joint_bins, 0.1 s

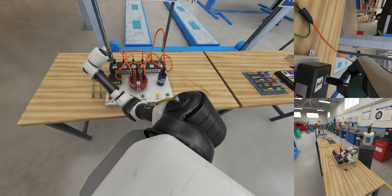R joints 37 4 84 -37 -72 -21, 604 -402 131, -1 -77 -64, 100 -2 1, 0, tips 15 37 124, 16 57 126, 6 44 67, -10 40 59, -21 40 54. Torso joints 295. Base. Head -52 55. Camera 71 -60 580, 29 -45 -85, -79 -61 6

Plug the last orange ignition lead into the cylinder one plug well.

127 128 127 128 129 129 0 128 128 128 128 128 128 128 128 127 128 128 128 128 128 128 128 128 128 128 128 128
